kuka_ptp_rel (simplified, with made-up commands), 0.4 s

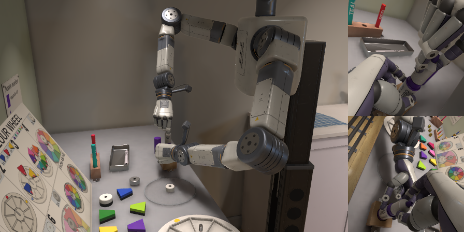R joints 107 16 -143 111 -57 3 145, 408 5 146, 0 0 -100, 1 100 0, 10, tips 15 29 124, 15 64 125, 7 44 63, -10 43 56, -22 41 51. L joints 20 45 -69 103 37 -1 73, 407 9 76, -13 -89 -44, -99 15 0, 12, tips 15 -30 123, 15 -68 125, 7 -45 63, -11 -43 56, -22 -42 51. Torso joints 888. Camera 386 1118 568, 0 -95 -30, -100 0 0

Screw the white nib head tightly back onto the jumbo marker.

R: PTP_REL {A1 2.24, A2 -2.88, A3 -3.50, A4 2.30, A5 37.03, A6 -7.97, A7 -29.39}
R: GRIP(0.0)
L: PTP_REL {A1 0.05, A2 -0.20, A3 -0.16, A4 -0.36, A5 -0.02, A6 0.16, A7 -0.06}
L: GRIP(0.0)
SET_torso({t1 1.8})
